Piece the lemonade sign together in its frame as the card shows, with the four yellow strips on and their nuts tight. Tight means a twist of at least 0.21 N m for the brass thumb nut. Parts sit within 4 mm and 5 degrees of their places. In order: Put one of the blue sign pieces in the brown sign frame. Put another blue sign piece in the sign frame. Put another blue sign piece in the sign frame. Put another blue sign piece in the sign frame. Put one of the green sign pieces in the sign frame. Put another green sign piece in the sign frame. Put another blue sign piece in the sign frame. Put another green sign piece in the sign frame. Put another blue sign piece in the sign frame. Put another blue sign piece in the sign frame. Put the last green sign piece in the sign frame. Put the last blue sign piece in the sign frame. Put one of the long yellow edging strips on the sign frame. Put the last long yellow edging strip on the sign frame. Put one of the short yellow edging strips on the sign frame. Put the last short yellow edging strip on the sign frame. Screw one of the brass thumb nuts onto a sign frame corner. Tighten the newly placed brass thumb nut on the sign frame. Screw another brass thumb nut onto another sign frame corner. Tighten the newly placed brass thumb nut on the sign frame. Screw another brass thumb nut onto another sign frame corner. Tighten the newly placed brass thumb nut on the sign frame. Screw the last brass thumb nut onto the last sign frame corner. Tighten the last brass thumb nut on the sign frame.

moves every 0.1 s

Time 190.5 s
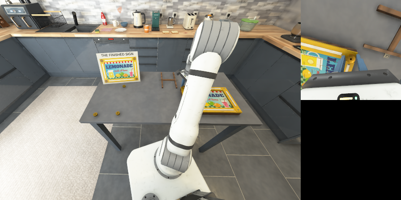C550 R567635399500600500456500590034e543526325 E482550

R500500500500441500500
R500500500500454500466
R500500500500477500500
hold
hold
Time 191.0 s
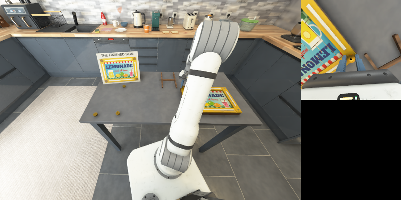C550 R567635399500600500416500554026e543526325 E482550

hold
hold
R500500500500514500500
R500500500500537500500
R500500500500553500500
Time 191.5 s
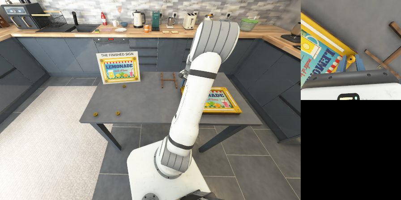C550 R567635399500600500433500574026e543526325 E482550

R500500500500559500500
R500500500500559500500
R500500500500559500500
R500500500500560500500
R500500500500560500500
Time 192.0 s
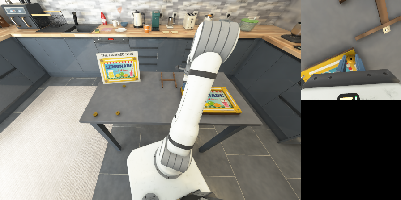C550 R567635399499600500546500589026e543526325 E482550

R500500499500559499500
R500500499500559499500
R500500499500559500500
R500500499501560500500
R500500499500560500500
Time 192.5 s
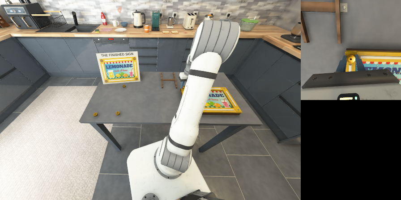C550 R567635399500600501599500510026e543526325 E482550

R500500499500559500500
R500500499500559500500
R500500499500560500500
R500500499500559500500
R500500499500559500500
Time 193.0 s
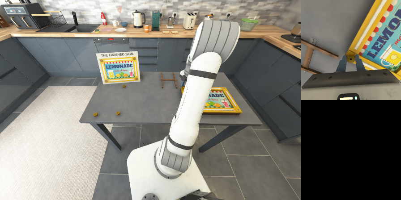C550 R567635399500600501554500416026e543526324 E482550

R500500499500560500500
R500500499500560500500
R500500499500559500500
R500500499500559500500
R500500499500559500500
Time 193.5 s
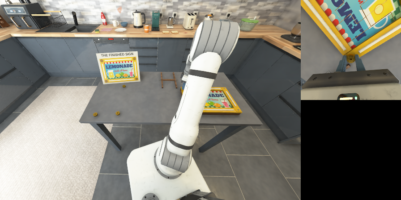C550 R567636399501600500439500421026e543526325 E482550

R500500499500559500500
R500500500500560500500
R500500500500560500500
R500500500500546500500
R500500500500522500500
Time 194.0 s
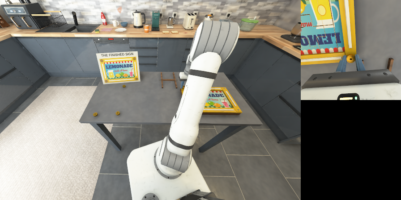C550 R567636399500600500400500504026e543526325 E482550

R500500500500506500500
hold
hold
R500500500500500500514
R500500500500500500508
hold
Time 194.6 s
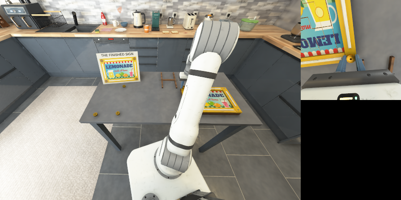C550 R567636399500600500400500506031e543526325 E482550

hold
hold
hold
R500499499500487500500
R500499499500463500500
R500500500500446500500
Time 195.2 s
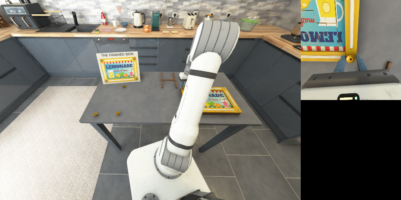C550 R567635399500600500402500481034e543526325 E482550

R500500501500441500500
R500500500500441500500
R500500500500441500500
R500500500500441500500
R500500500500441500500
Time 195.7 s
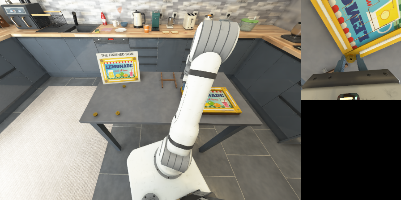C550 R567636399501600500472501404034e543526325 E482550

R500499500500440500500
R500499500499440500500
R500500500499441500500
R500500500500441500500
R500500499500441500500
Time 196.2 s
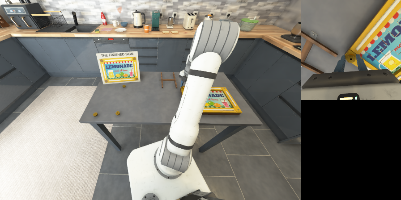C550 R567636399501600500566500425034e543526325 E482550

R500500499500441500500
R500500500500440500500
R500499500499440500500
R500499500499441500500
R500500500500441500500
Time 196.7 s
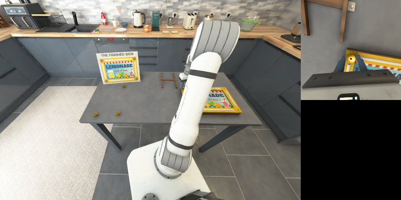C550 R567635399500600500597500525034e543526325 E482550

R500500500500441500500
R500500500500441500500
R500500500500441500500
R500500500500440500500
R500500500500440500500
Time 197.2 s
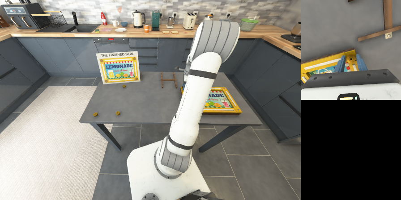C550 R567636399500600500521500598034e543526325 E482550

R500500500500441500500
R500500500500441500500
R500499500500441500500
R500499500500454500466
R500500500500477500500
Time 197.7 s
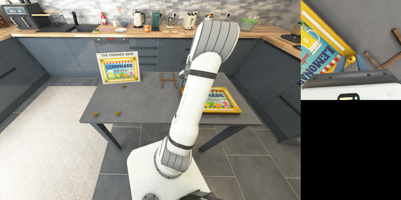C550 R567635399500600500420500559034e543526325 E482550

hold
hold
hold
hold
R500500500500513500500
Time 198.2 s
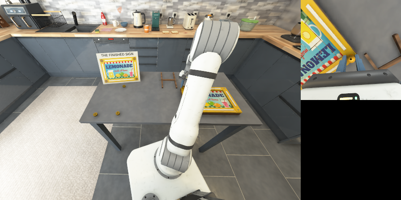C550 R567635399500600500416500555026e543526325 E482550

R500500500500537500500
R500500500500554500500
R500500500500559500500
R500500500500559500500
R500500500500559500500
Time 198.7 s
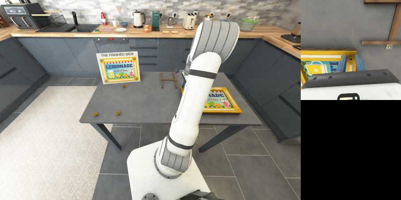C550 R567636399500600500503500600026e543526325 E482550

R500500500500559500500
R501500499500560500500
R500500499500560500500
R500500499500559500500
R500500499500559500500
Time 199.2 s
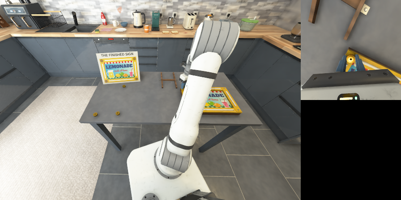C550 R567636399499600500591500542026e543526325 E482550

R500500499500559499500
R500500499500560499500
R500500499500560500500
R500500499500559500500
R500500499500559500500
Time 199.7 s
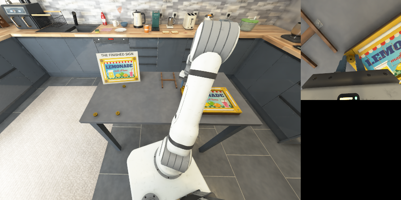C550 R567636399500600500578500438026e543526325 E482550

R500500499500559500500
R500500499500560499500
R500500499500560500500
R500500499500559500500
R500500499500559500500
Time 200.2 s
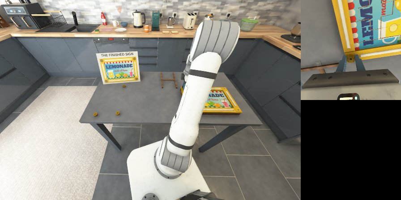C550 R567636399500600500479500402026e543526325 E482550

R500500499500559500500
R500500500500560500500
R500500500500560500500
R500500500500559500500
R500500500500559500500
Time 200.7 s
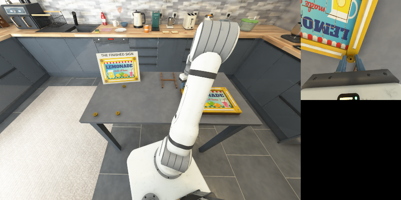C550 R567636399500600500403500475026e543526325 E482550

R500500500500546500500
R500500500500523500500
hold
hold
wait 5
R500500500500500500514
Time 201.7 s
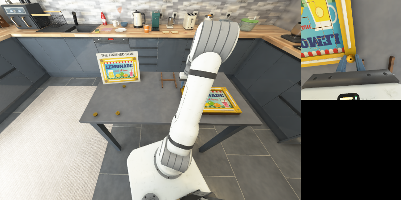C550 R567636399500600500400500506026e543526325 E482550

R500500500500500500508
hold
hold
R500500500500487500500
R500500500500464500500
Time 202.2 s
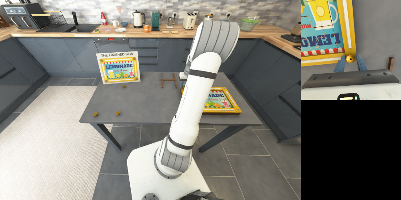C550 R567636399500600500400500498034e543526325 E482550

R500500500500447500500
R500500500500441500500
R500500500500441500500
R500500500500441500500
R500499500500441500500
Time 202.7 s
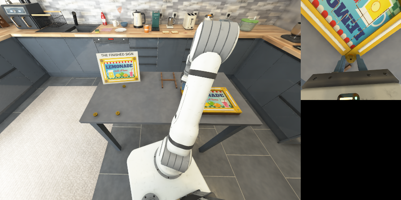C550 R567636399501600500452501413034e543526325 E482550

R500499499499441500500
R500500499499441500500
R500500500500441500500
R500500500500441500500
R500500500500441500500
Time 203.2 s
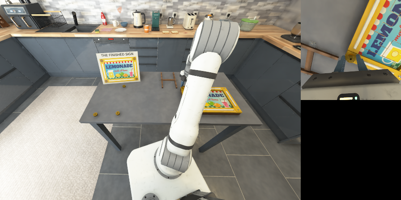C550 R567636399501600501556500417034e543526325 E482550

R499500500500441500500
R500500500500441500500
R500499500499454500466
R500500500499477500500
hold
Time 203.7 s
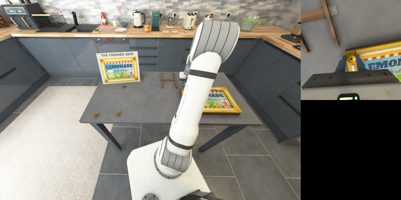C550 R567636399500600500599500489027e543526325 E482550

hold
hold
hold
R500500500500512500500
R500500500500534500500
R500500500500549500500
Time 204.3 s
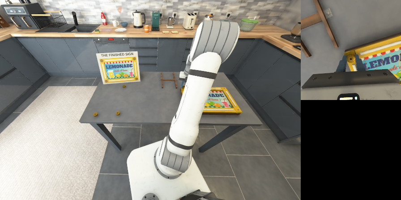C550 R567636399500600500594500467026e543526325 E482550

R500500500501554500500
R500500500501554500500
R500500500500554500500
R500500500500555500500
R500500500500555500500
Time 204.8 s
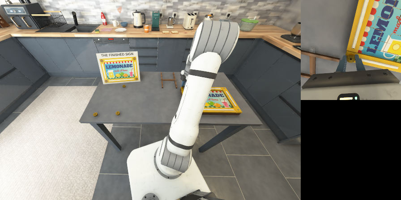C550 R567636399500600500522500402026e543526325 E482550

R500500500500554500500
R500500500500554500500
R500500499500555500500
R500500499500555500500
R500500499500547500500
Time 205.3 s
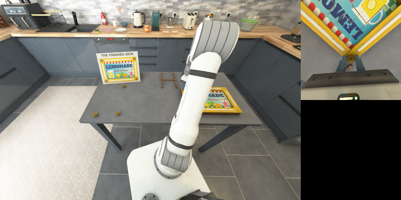C550 R567636399500600500429500430026e543526325 E482550

R500500499500535500500
R500500499500527500500
R500500499500525500500
R500500499500524500500
R500500499500524500500
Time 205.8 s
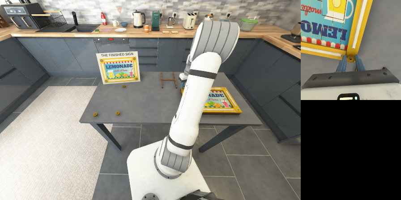C550 R567636399500600500403500475026e543526325 E482550

R499500499500520500500
hold
hold
hold
R499500500499502500515
